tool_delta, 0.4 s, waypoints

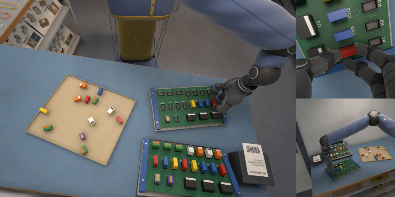R 367 603 282, -2 100 8, 22 -7 97, 13, tips 0 -19 176, 15 27 180, -15 6 173. Camera 657, 8 90 43, 100 -9 0

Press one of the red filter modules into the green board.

R501504498501500501506t500496500i500504500m500504501
